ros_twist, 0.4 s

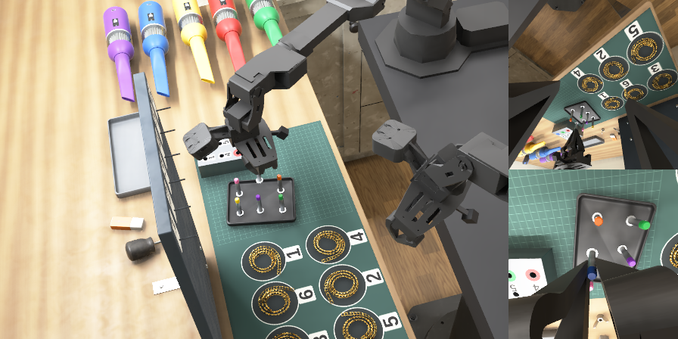R 496 -126 76, 3 0 -100, -22 97 -1, 7. L 295 112 184, 25 -24 -94, 78 62 5, 66. Camera 517 615 989, -2 -63 -78, -98 16 -11

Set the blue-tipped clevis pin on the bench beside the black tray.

right_twist: {linear: {x: -0.122, y: 0.079, z: 0.090}, angular: {x: -0.01, y: 0.01, z: 0.23}}
right_gripper: {position: 0.000}
left_twist: {linear: {x: 0.000, y: 0.000, z: 0.000}, angular: {x: 0.00, y: 0.00, z: 0.00}}
left_gripper: {position: 0.066}
